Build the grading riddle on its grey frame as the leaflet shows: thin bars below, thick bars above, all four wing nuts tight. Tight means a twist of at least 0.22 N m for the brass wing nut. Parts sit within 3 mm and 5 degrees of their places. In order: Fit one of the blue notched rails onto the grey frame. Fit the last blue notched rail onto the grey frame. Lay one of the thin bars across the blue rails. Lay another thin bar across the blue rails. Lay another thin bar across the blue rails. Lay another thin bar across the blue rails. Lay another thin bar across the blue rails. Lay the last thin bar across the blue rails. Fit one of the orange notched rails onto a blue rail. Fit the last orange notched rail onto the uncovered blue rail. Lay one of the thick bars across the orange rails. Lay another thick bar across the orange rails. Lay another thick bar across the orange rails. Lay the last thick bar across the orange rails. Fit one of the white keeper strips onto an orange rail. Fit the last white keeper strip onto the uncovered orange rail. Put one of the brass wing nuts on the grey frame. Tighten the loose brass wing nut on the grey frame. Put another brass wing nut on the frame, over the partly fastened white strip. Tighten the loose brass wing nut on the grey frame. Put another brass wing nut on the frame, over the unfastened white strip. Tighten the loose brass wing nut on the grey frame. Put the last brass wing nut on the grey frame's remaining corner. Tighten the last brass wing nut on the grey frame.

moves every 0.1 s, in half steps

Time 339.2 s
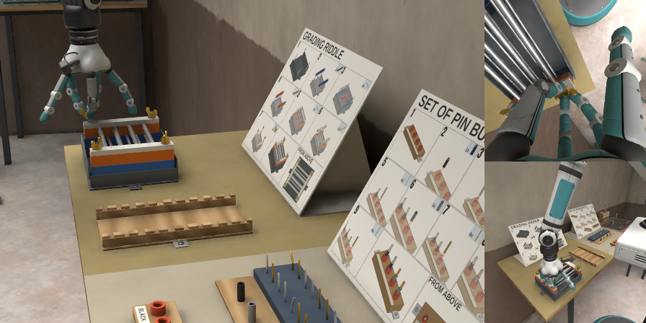C520 R414620673500600500463500593010t500487647i600467640m508511647r492509646l411471645e393467631

R498506498
R498504498
hold
hold
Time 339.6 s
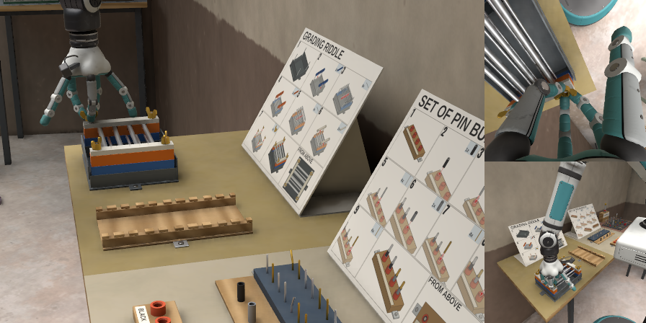C520 R414621673500600500463500593010t500487647i600467640m508511647r492509646l411471645e394467631

R498500496500540500500
R500500496500578500500
R498500496500594500500
R498500496500596500500
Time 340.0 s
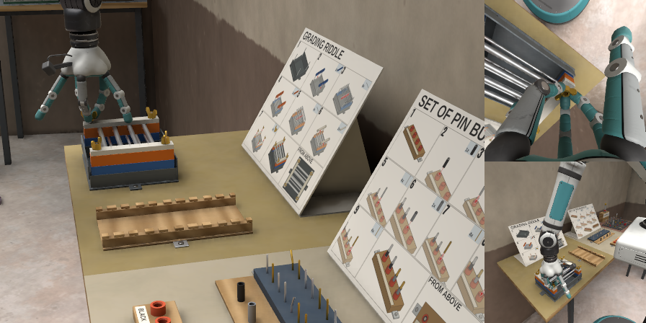C520 R414621673500600500515500599010t500487647i600468640m508511647r493510646l411471645e394467631

R498500496500596500500
R498500496500588500500
R498500496500556498500
R498500496500522498500
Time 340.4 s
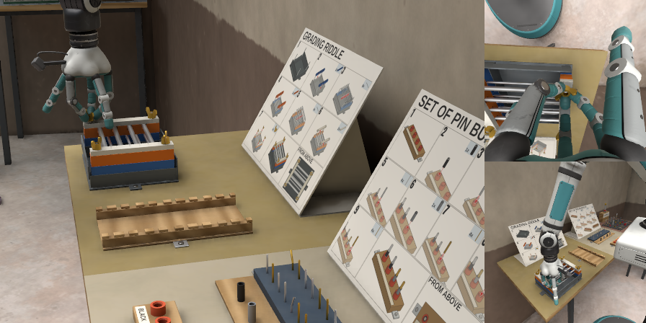C520 R414621673500600500560500580010t500487647i600468640m509511647r493510646l411471645e394467631

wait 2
Rt501509495m495492495r503495497
Rt500503498m498497498r501498499
Rt500499500m500501500r500501500
hold
Rt500499500m500501500r499501500
Rt500499500m501501500
Rt500497500i501500499m502502500r498502500l498499499
Rt500493500i505498496m504505500r496505500l491497495
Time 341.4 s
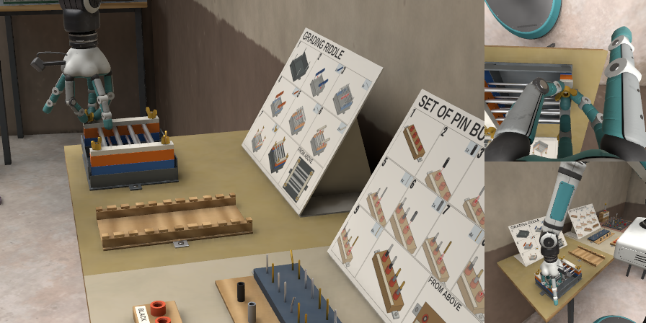C520 R414621672501600500562500579016t500484647i600468640m510513647r492512646l411471645e394467631

Rt500491499i507497494m505507499r494508500l487496492
Rt500492500i509497493m504507500r494508501l487496492
Ri508498493l486495491
Rt500498500r498503500l490496493
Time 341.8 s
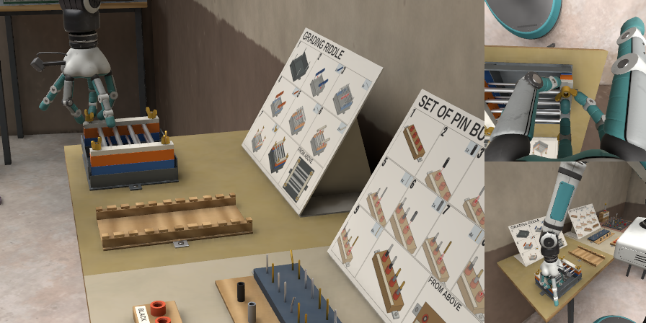C520 R414621672501600500562500579034t500474647i609465633m515521647r486520647l395466636e394467631

Ri503499497l493497494
R500492502i502499498l497499497
R501486508l496499496
R492488523500492500500l496499496
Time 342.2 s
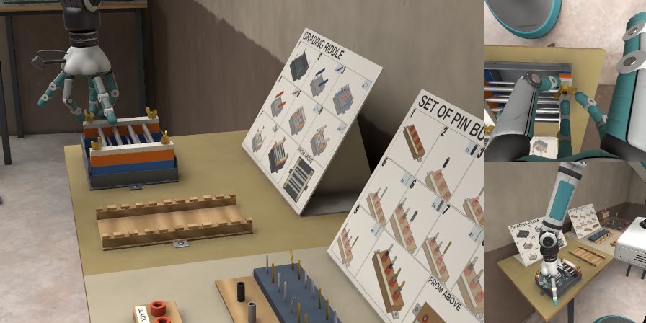C520 R414620673501600500562500579036t500474646i612464630m515521647r485521646l391464633e393467631

R485494537500484500500
R496498544500480500500
R515498537502478500500
R530498521502478500500
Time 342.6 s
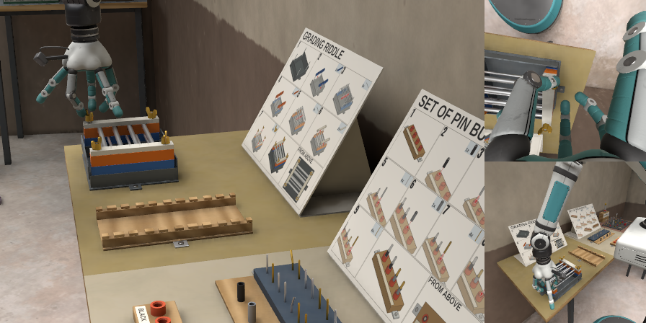C520 R414620682500600500550500586037t500472647i612464630m515521647r485521646l391464633e392469634

R540498504500480500500
R536500481500480500500t500504499
R524498462500480500500
R500498454500480500500
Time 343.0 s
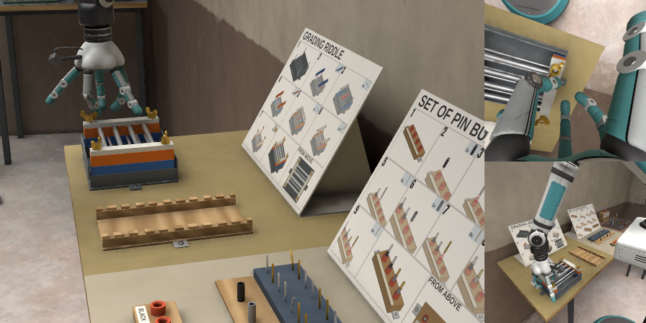C520 R421620680500600500537500593034t500477646i612464629m515521647r485521646l391464633e396470632

R476500456500478500500
R459500470500478500500t500496501
R449500489500480500500t500495502
R453500514500480500500t500495502
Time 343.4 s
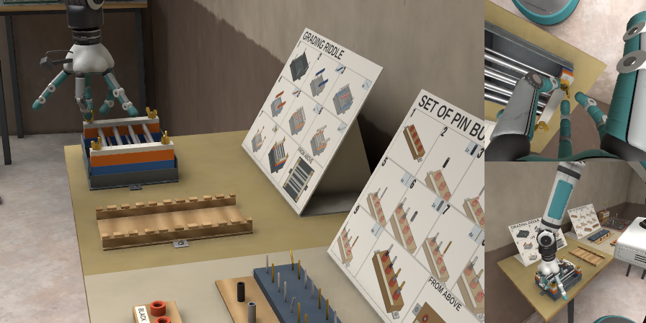C520 R416620674500600500524500597034t500476646i612464629m515521647r485521646l391464633e393467631

R465498531500480500500
R488498541500480500500
R509500539502480500500
R528500527502480500500t500503499
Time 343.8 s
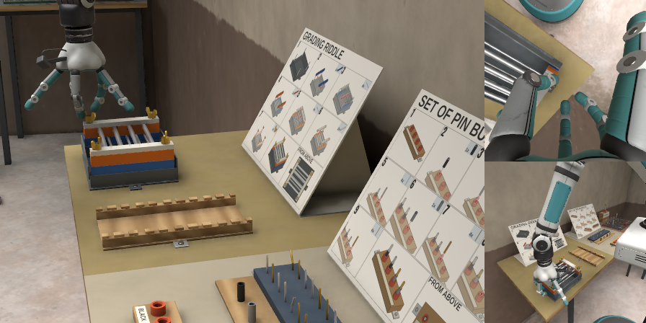C520 R411620682500600500507500600039t500470648i612464629m515521647r485521646l391464633e391469634

R537498509502480500500t500504498
R541498488502478500500t500504498
R531498467500478500500
R508498453500480500500
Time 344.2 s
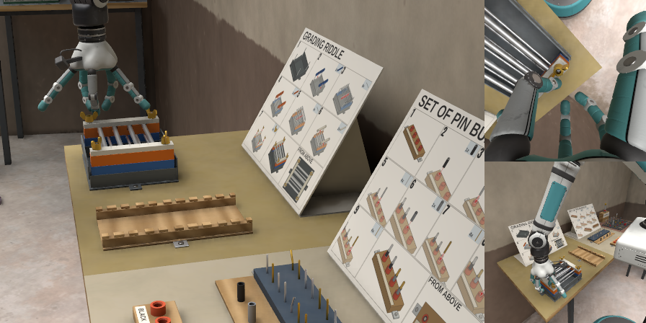C520 R418620681500600500492500600034t500477645i612464629m515521647r485521646l391464633e394470633

R484500450500480500500t500497502
R463500463500480500500t500496502
R449500481500478500500t500495502
R449500503500480500500t500496502
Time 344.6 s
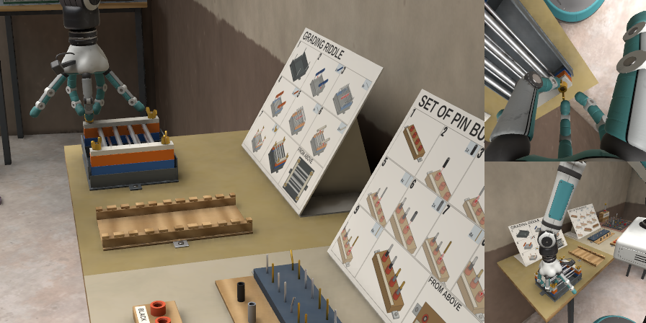C520 R412620674500600500477500597036t500474646i612464629m515521647r485521646l391464633e392467632

R460498524500480500500
R481498536500480500500
R502498540500480500500t500502499
R524498528500480500500t500504498
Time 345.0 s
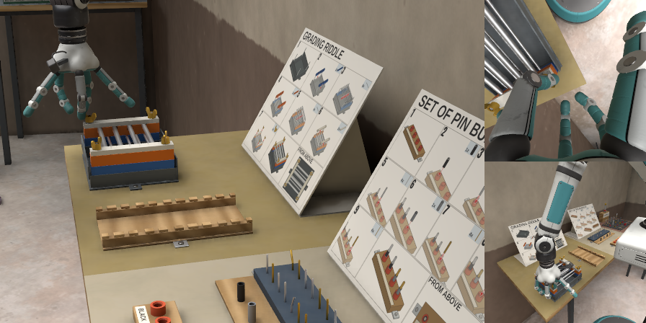C520 R407620681500600499463501593039t500469649i612464629m515521647r485521646l391464633e389469635

R537498513502480500500t500505498
R543498492502478500500t500503499
R535500471502478500500
R514500455500480500500
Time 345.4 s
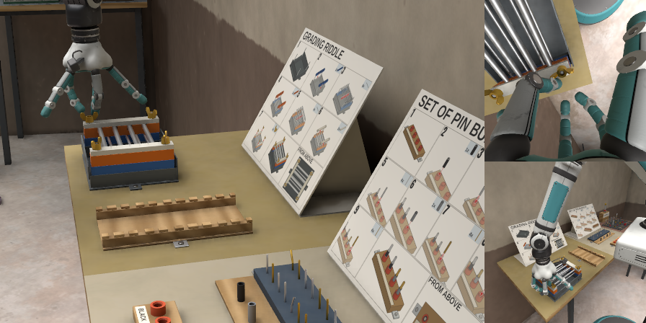C520 R414620681500600500449500586033t500478645i612464629m515521647r485521646l391465633e393469634

R493500449500480500500t500496501
R470498457500480500500t500495502
R454498472500480500500
R450500494500480500500t500497501
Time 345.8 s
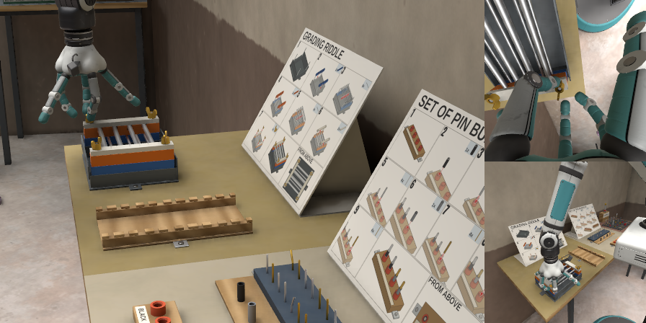C520 R410620673500600500437500577037t500473647i612464629m515521647r485521646l391465633e391466631

R459500514500480500500
R475500530500480500500
R497498538500480500500t500503499
R519498532500480500500t500505499
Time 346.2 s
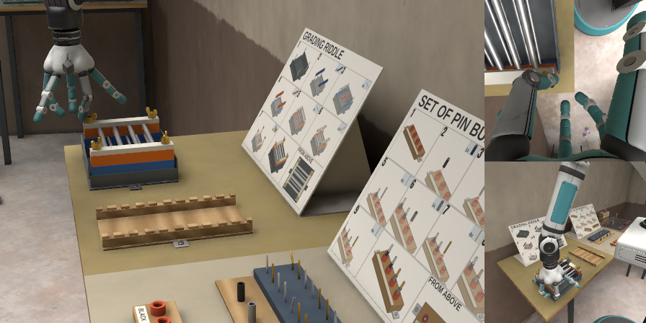C520 R404621678500600499426501567039t500470648i612464629m515521647r485521646l391465633e388468634

R536498523502478500500t500505499
R542498498502478500500t500503499
R540498476502478500500
R522498458500480500500t500497501
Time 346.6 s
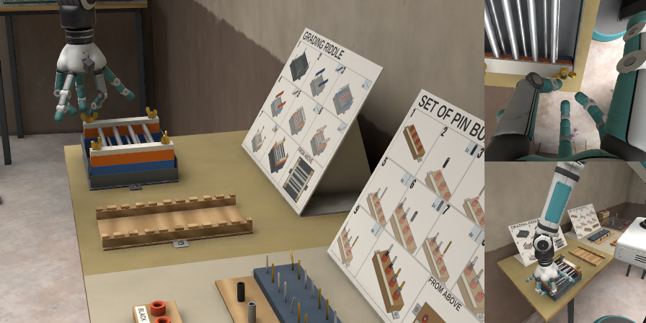C520 R412620679500600500416500555033t500478645i612463629m515521647r485521646l391465633e392468633

R501500448500480500500t500495502
R478500452500480500500t500495502
R467500463500480500500t500495502
R484502478
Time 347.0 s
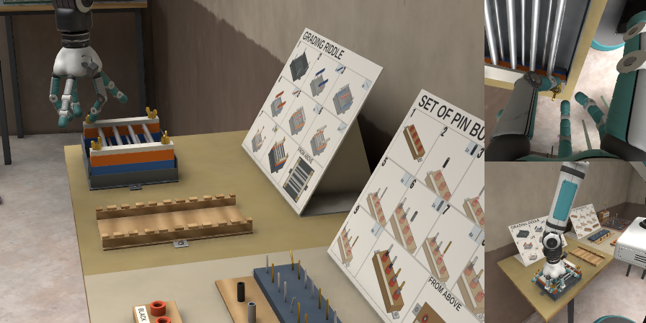C520 R409621671500600500409500542037t500472647i612463629m515521647r485521646l391465633e391466631

R511504491
R528504506500500500500t500501499
R527504516t500502499
R515502513
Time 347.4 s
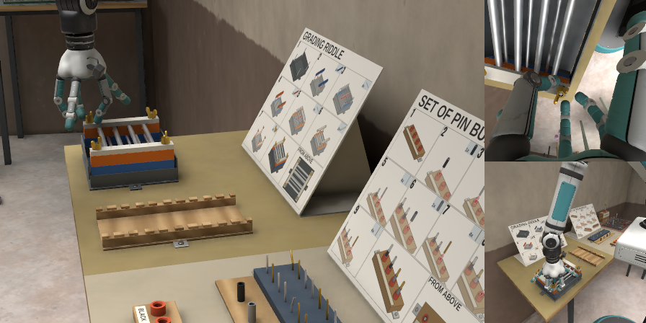C520 R413622672500600500408500540037t500472647i612463629m515521647r485521646l391465633e393467631

hold
hold
hold
hold
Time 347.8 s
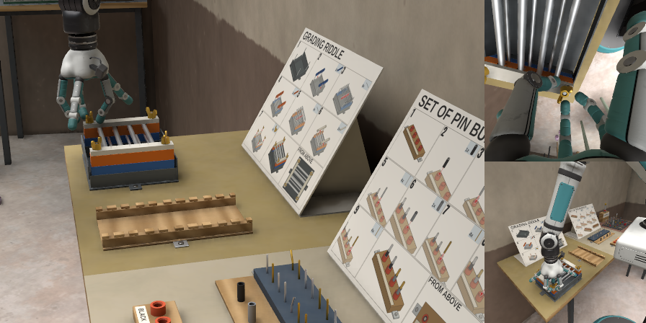C520 R414622673500600500408500540036t500473647i612463629m515521647r485521646l391465633e394468632

R500498498500492500500t500504500m498496500r502498501
R500498498500484500500t500505500m497495500r502496501
R500496496500474500500t500505500m497495500r503496500
R498496496500468500500t500505500m496495500r504495500
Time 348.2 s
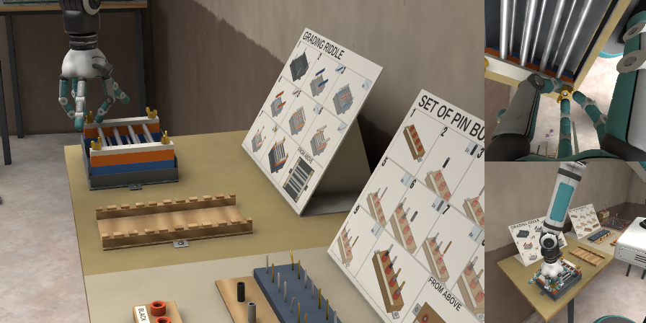C520 R414622672500600500404500527027t500479647i612463629m512517647r487518647l391465633e394468632

R498498498500470500500t500505500m496495500r504495500
R498500498500484500500t500505500m496495500r503495500
R500498498500528500500t500505500m496494499r504494499
R500498498500574500500t500505500m496494499r504495499
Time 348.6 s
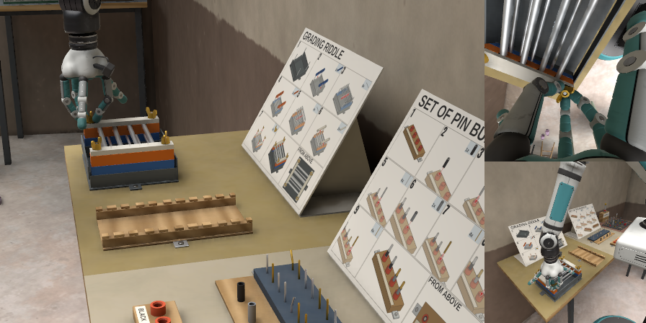C520 R414622673500600500405500532014t500485647i612463629m509512648r491512647l391465633e394468632

R498498498500598500500t500506500m499499499r504495500
R498498498500602500500t500502499m497498498r501497499
R500498498500602500500t500513491i498501502m489489491r506488492l498499498
R500500496500602500500t500525481i494502505m485481484r511479483l501500500
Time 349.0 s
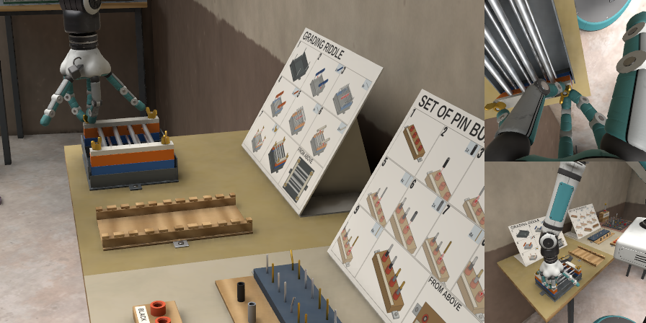C520 R414622673500600500453500588010t500487646i611464630m508510647r494512647l391464633e394468632

R500498496500602498500t500531474m482475478r515474477l504501503
R498498496500602498500t500530476i494502505l505502504
R498496496500602500500t500529477i494502505l503501503
R498496496500600500500i494502505m482477479l502501501
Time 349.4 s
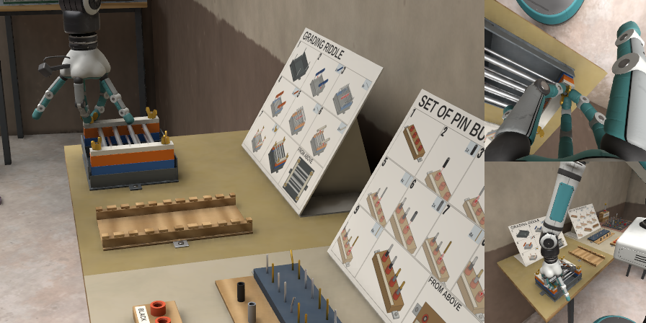C520 R414622673500600500525500597008t500488645i604466637m509509646r494511646l399467639e394468632

R498496496500600500500i494502504r514474478
R498496496500602500500i494502504l502501501
R498496496500602500500i493502504l505502503
R498496496500596500500i493502504r513474478l506502504
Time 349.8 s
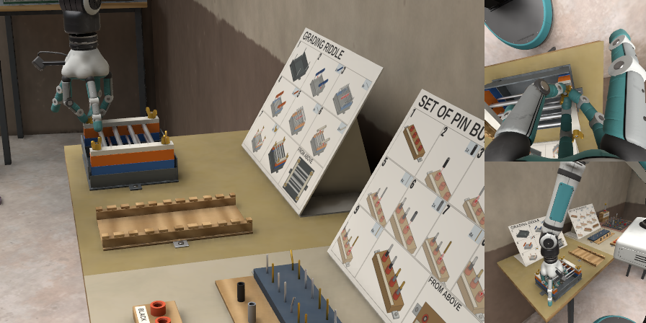C520 R414622673500600500584500554008t500488645i596469642m509509646r494511646l403469641e394468632

R498496496500560500500
R498496496500522500500i495502502l504501502
hold
Ri497501501r512473478l501500500
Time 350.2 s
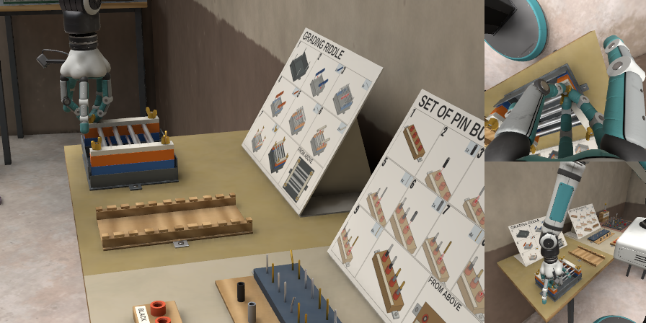C520 R414622673500600500592500538008t500488645i590471644m509509646r494511646l408470644e394468632

R498496496500504500500l502501501
R498496496500530500500
R498496496500558500500
R498496496500572500500
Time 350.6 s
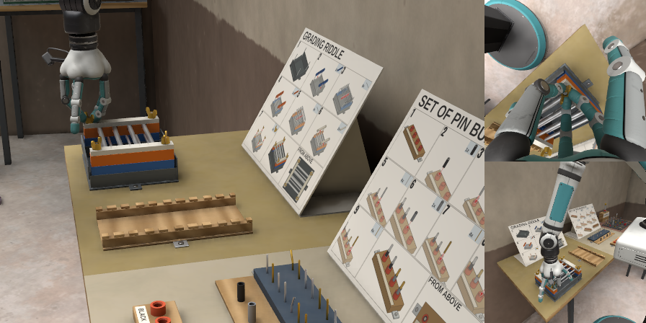C520 R414622673500600500599500511008t500488646i589471645m509509646r494511646l409471645e394468632

R498496496500576500500
R498496496500576500500
R498496496500572500500
R498496498500546500500m480479479r510472478l501500500
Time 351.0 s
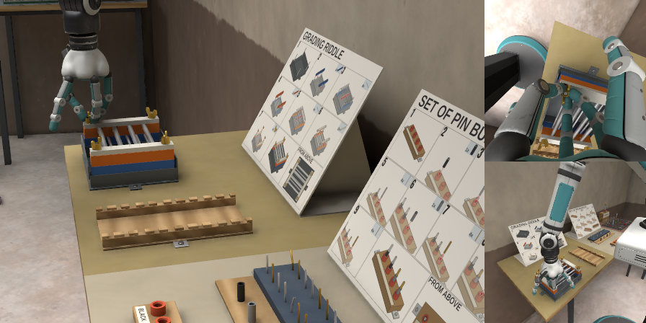C520 R414622672500600500592500460009t500488646i589471645m510508646r497512646l409471645e394468632

hold
Rt501529477m478480479r507471478l501500500
hold
hold
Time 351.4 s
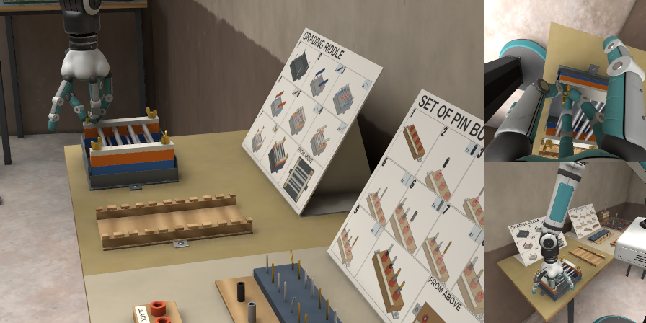C520 R414622672500600500591500458009t500488646i589471645m510508646r496512646l411471645e394468632

Rt501529477r507470479
hold
R498494498t501529477m479480480
Rt501529477r506470478
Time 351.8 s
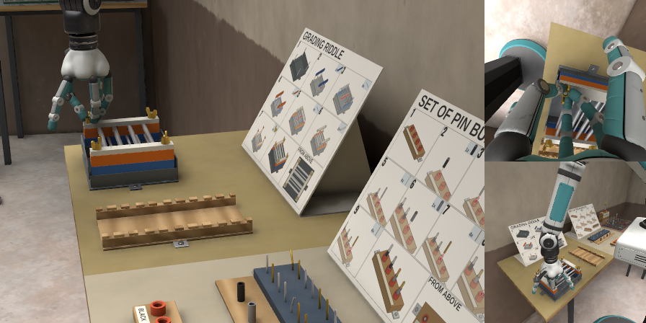C520 R414622673500600500591500458009t500488646i589471645m510508646r496512646l411471645e394468632

Rt502529477r506469478
Rt502529477m479480480
Rt502529477
R498494498500518500500t502529477
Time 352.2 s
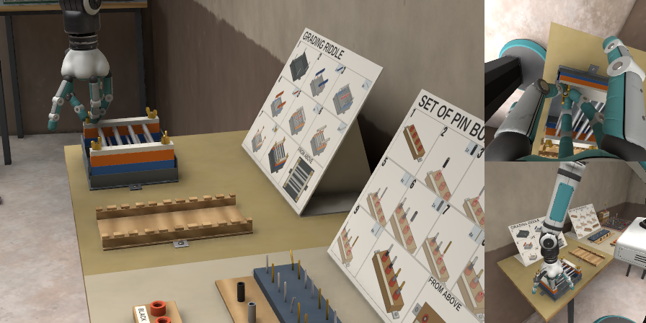C520 R414622673500600500590500457009t500488646i589471645m509508646r496512646l411471645e394468632

R498494498500546500500t502529477
R498494498500566500500t502529477r506468477
R498494498502572500500t502529477m479481480
R498494496500556500500t502529477m479481481r505467477
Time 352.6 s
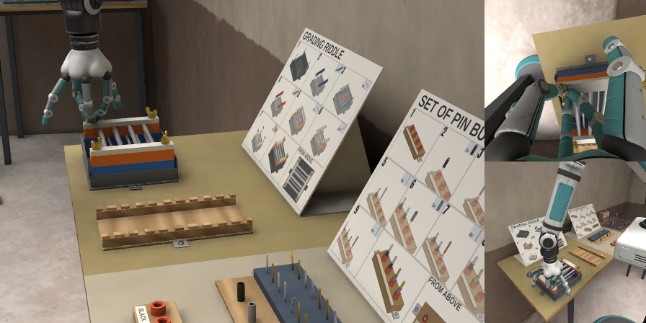C520 R414622673500600500563500422007t500489645i589471645m508506646r496513646l411471645e394468632

R495496493500530500500t502528477m480484482r505466476
Rt502528478m480484483
Rt503528478
Rt503528478m480484483
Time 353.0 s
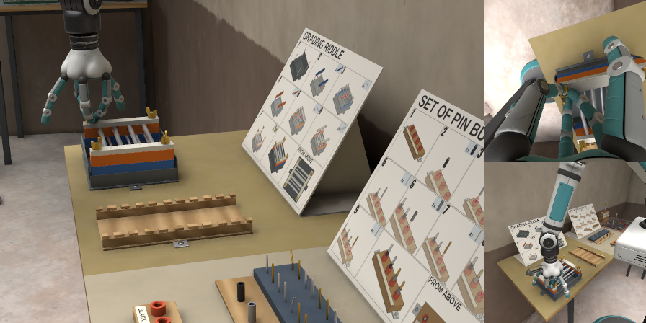C520 R414622673500600500557500418008t500488645i589471645m509507646r496513646l411471645e394468632

R497496494498514500500t503528478
R497496494498536500500t503528477r504465475
R494496495500540500500t503528478m480485483
R494496495500524500500t503528478r503464475
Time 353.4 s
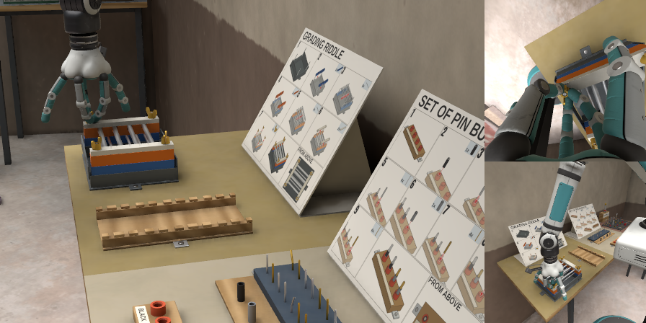C520 R414622673500600500542500409008t500488645i589471645m509507646r497513646l411471645e394468632

Rt503528478m479485483
Rt503528478
Rt504528478m479486484r502463475
Rt502515490m490492493r504479488
Rt500499500m500499500r501500500
R496496496m500501500r499500500
Rr498500500
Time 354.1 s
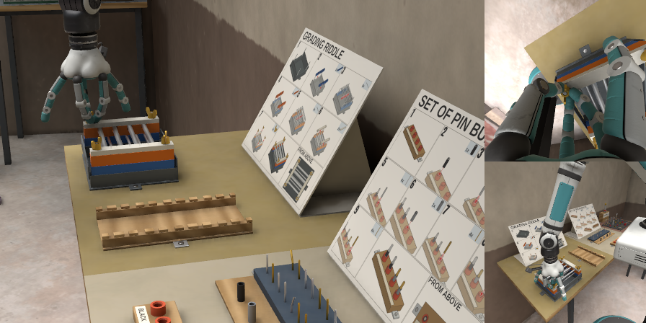C520 R414622673500600500539500408013t500486646i589471645m512508647r499515646l411471645e394468632

Rt500500499m499500499
Rt500499500i502500499m499501499r496500500l498499499
Rt500495500i503499499m501504499r493503500l497499499
Rt500491500i513496493m503510499r490505500l488496493
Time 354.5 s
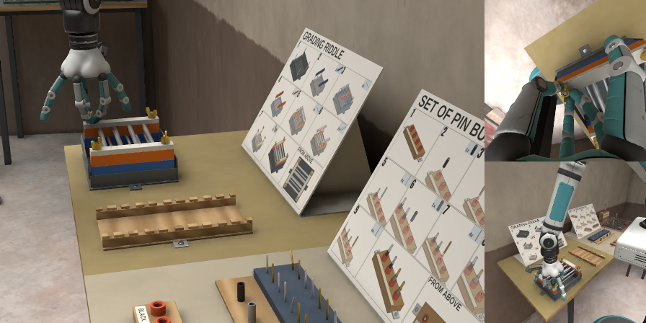C520 R414622673500600500538500408018t500483646i592470644m512511646r497517645l408470644e394468632

Rt500491500i516495490m502510499r487504500l487496492
Rt500496501i514495490m501506500r487503501l487496492
R496492496t500500501i511496492m500502501r487501502l489496492
R495482493i507497494r487499502l491497493
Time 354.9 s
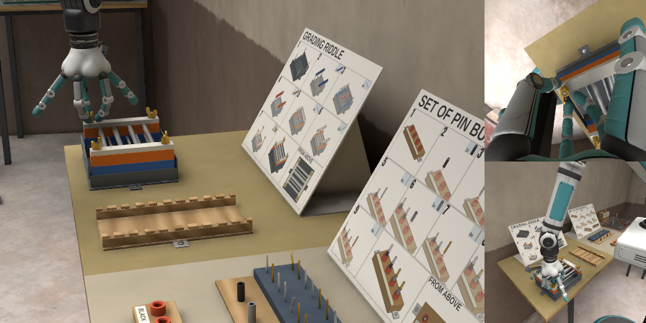C520 R414621673500600500538500408031t500477647i609464632m514518646r489523646l392465633e394467631

R495466493i505498496r490499502
R498448498r495496501
R500436498r504498500l497499497
R500428496r506498500
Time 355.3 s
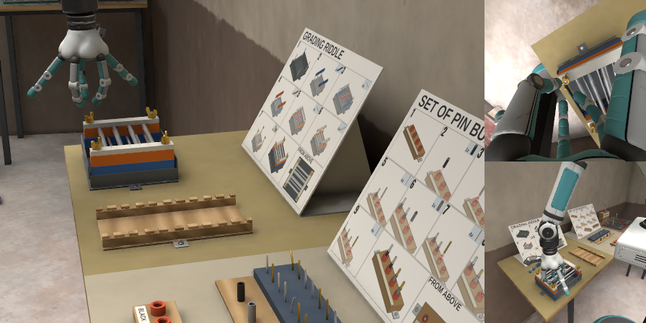C520 R414610673500600500538500408031t500478647i613463629m513518647r483519647l389464631e391461626

R498432496
R498444498l498499498
R498458498
R500472498
